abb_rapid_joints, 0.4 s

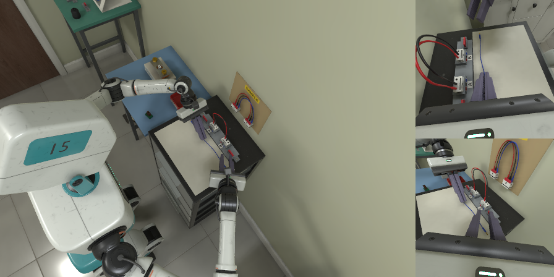R joints 74 60 -77 113 -100 36 3, 551 -109 89, 53 64 -56, 77 -64 -1, 23. L joints 63 29 -53 80 -90 80 -47, 546 51 19, 2 -61 -79, -100 -4 0, 3. Torso joints 323. Base. Camera 191 -350 1128, 30 31 -90, 83 -56 8
T_ROB_R: MoveAbsJ [74.3,60.0,-77.5,113.5,-100.1,36.1,3.5], vmax, fine, tool0;
T_ROB_R: g_MoveTo 22.9;
T_ROB_L: MoveAbsJ [62.7,29.2,-53.4,79.9,-90.3,80.1,-47.3], vmax, fine, tool0;
T_ROB_L: g_MoveTo 2.6;
Set_torso [323.4];
Set_base [0.0,0.0,0.0];

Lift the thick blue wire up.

T_ROB_R: MoveAbsJ [74.3,60.0,-77.5,113.5,-100.2,36.1,3.5], vmax, fine, tool0;
T_ROB_L: MoveAbsJ [66.9,30.4,-51.4,82.8,-87.6,83.8,-43.0], vmax, fine, tool0;
T_ROB_L: g_MoveTo 5.8;
Set_base [-0.1,0.0,0.0];
